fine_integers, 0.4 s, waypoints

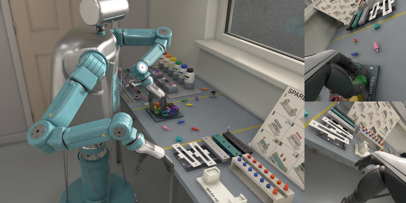R 320 -495 59, 0 0 -100, 100 0 0, 96, tips 15 -12 123, 23 106 124, 6 106 125. L 346 -5 44, 0 0 -100, -94 35 0, 19, tips 15 -29 124, 24 -63 125, 6 -62 125. Base. Camera 302 -1274 725, 1 89 -45, 100 -1 1
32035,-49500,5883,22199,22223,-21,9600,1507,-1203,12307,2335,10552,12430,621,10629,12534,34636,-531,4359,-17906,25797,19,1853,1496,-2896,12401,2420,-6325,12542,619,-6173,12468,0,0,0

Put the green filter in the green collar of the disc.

32080,-49506,5885,22197,22223,-21,9600,1506,-1200,12308,2332,10550,12431,619,10629,12534,34560,-511,4303,-17372,26151,6,2478,1494,-2580,12421,2442,-6695,12554,608,-6560,12516,-23,61,4
